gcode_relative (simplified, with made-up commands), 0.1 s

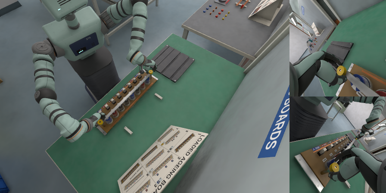R 642 -201 104, 0 1 -100, -37 93 1, 33, tips 13 17 104, 20 62 105, 6 62 105. L 553 239 104, 0 -1 -100, -15 -99 1, 33, tips 12 -17 104, 21 -62 105, 5 -62 105. Base. Camera 989 -126 832, -38 26 -89, 62 78 -3

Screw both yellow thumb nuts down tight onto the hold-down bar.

T1 G91 G1 X-0.2 Y0.3 Z-0.7 A-0.1 B-0.2 C0.3 S32.5
T2 G91 G1 X0.0 Y0.0 Z0.0 A0.0 B0.0 C0.0 S32.6
